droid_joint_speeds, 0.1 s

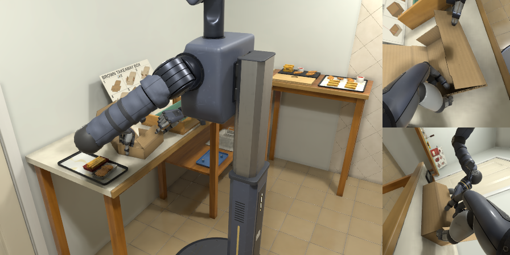R joints 20 61 -71 119 23 5 -16, 369 -85 922, 56 42 -71, -4 88 48, 31, tips 13 14 124, 16 75 125, 6 43 68, -10 41 60, -21 40 54. L joints 49 35 -77 103 55 -64 -2, 431 73 877, -9 24 -97, -37 89 26, 7, tips 12 -29 123, 17 -57 123, 7 -44 64, -10 -41 57, -21 -41 52. Torso joints 809. Base. Camera -468 1006 1591, 47 -77 -43, -86 -51 -2

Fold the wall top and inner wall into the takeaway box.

[0.87, -0.19, -0.39, 0.15, 1.96, -1.27, -0.80, 0.70, -0.006, -0.011, 0.002, 0.000, 0.014, -0.001, 0.000, 0.000, 0.000, 0.000, 0.000, 0.000, 0.000, 0.000, 0.000, 0.00, 0.02, 0.00, 0.06, -0.02, -0.02, 0.04, 0.93, -0.003, 0.034, 0.010, -0.010, -0.020, 0.004, 0.000, 0.000, 0.000, 0.000, 0.000, 0.000, -0.005, -0.011, 0.001, -0.005, 0.000, 0.000, 0.00]
